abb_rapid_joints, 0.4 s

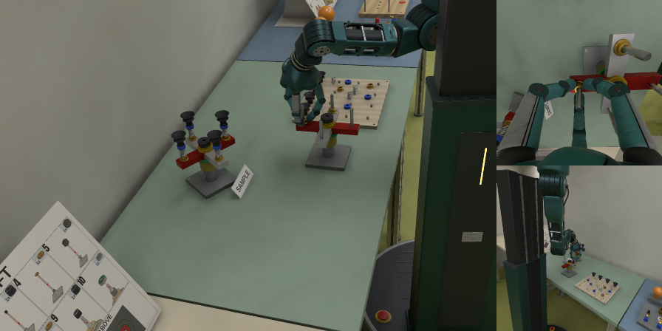R joints -110 12 92 -35 -86 -118, 5 396 120, -1 0 -100, -71 -70 0, 15, tips 0 -15 152, 13 8 152, -15 9 152. Torso joints 813. Base. Camera -1213 316 877, 79 15 -59, 10 -99 -12
MoveAbsJ [-109.7,11.9,92.3,-35.4,-85.5,-118.0], vmax, fine, tool0;
g_MoveTo 15.5;
Set_thumb [0.0,-15.1,151.7];
Set_index [13.3,7.7,152.0];
Set_middle [-15.3,8.9,152.1];
Set_torso [813.1];
Set_base [0.0,0.0,0.0];

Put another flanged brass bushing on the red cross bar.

MoveAbsJ [-109.3,13.6,101.1,-35.4,-94.0,-124.0], vmax, fine, tool0;
g_MoveTo 32.2;
Set_thumb [0.0,-24.1,152.5];
Set_index [21.0,12.1,152.8];
Set_middle [-21.9,12.2,152.8];
